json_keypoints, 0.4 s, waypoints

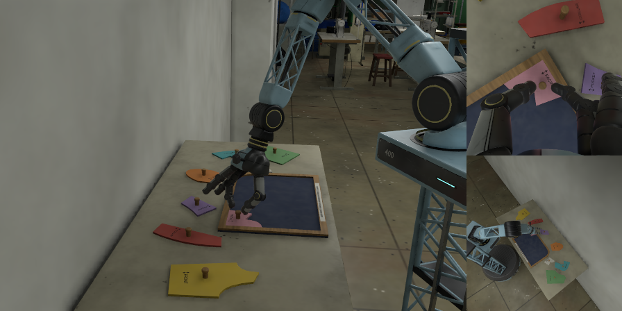R 496 -318 58, 35 12 -93, 51 -86 7, 28, tips 0 -28 175, 30 112 167, 0 24 177, -30 112 167. Camera 941 917 681, -31 -89 -34, -95 32 1
{"arm": {"points": [454.6, -333.0, 169.3, 484.0, -297.3, 56.0, 508.5, -339.0, 59.6], "thumb": [0.0, -27.9, 175.3], "index": [30.3, 111.8, 167.5], "middle": [0.0, 23.9, 177.3], "ring": [-30.3, 111.9, 167.4]}}

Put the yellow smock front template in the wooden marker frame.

{"arm": {"points": [476.1, -305.6, 203.0, 503.1, -267.9, 89.6, 531.2, -307.8, 93.6], "thumb": [0.0, -27.3, 176.3], "index": [30.3, 124.4, 157.3], "middle": [0.0, 24.9, 178.3], "ring": [-30.3, 123.6, 157.6]}}
